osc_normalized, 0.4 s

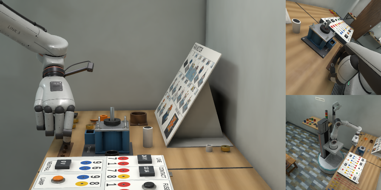R 407 193 8, 1 0 -100, 25 -97 0, 9, tips 24 45 154, 25 89 156, 9 61 105, -14 57 94, -30 55 85. Base. Camera 672 -1045 390, -4 98 -19, 100 4 0

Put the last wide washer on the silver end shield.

[0.000, 0.000, 0.000, 0.000, 0.000, 0.000, 1.00, 0.000, 0.041, 0.000, 0.003, -0.048, 0.002, 0.000, 0.000, 0.000, 0.000, 0.000, 0.000, 0.000, 0.000, 0.000, 0.000, 0.000, 0.000]
